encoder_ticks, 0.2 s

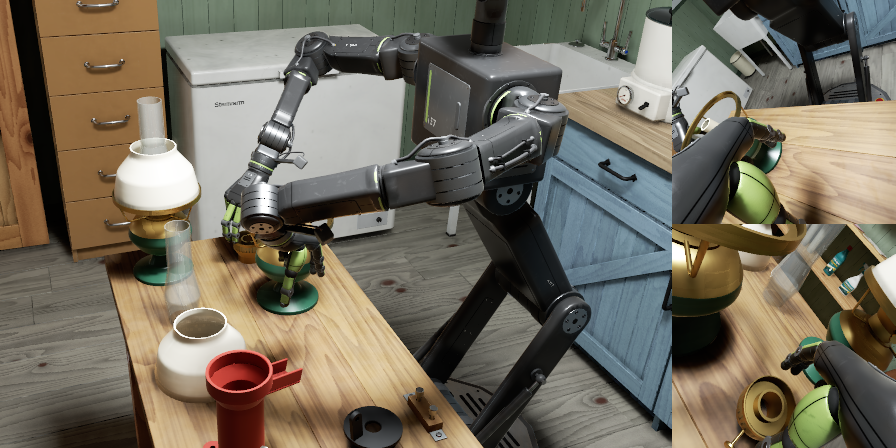R joints 73 64 -104 111 -135 33 -137, 452 -236 78, -1 2 -100, 89 46 0, 86, tips 15 -2 125, 23 97 125, 6 100 125, -10 40 66, -21 39 60. L joints 96 34 -113 67 -42 88 65, 480 197 199, 0 0 -100, 76 65 0, 96, tips 15 12 123, 24 -104 125, 7 -106 126, -10 -40 66, -21 -39 60. Torso joints 457. Base. Camera 879 1259 939, -35 -81 -48, -92 38 4
2873,2775,859,3306,509,2424,488,86,15,-2,125,23,97,125,6,100,125,-10,40,66,-21,39,60,3136,2431,757,2807,1566,3046,2788,96,15,12,123,24,-104,125,7,-106,126,-10,-40,66,-21,-39,60,457,0,0,2048

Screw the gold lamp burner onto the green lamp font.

2841,2760,863,3281,475,2405,508,79,15,-1,125,23,92,125,6,95,125,-10,40,66,-21,39,59,3136,2431,757,2806,1566,3046,2788,96,15,12,124,24,-106,125,7,-106,126,-10,-40,66,-21,-39,60,457,0,0,2048
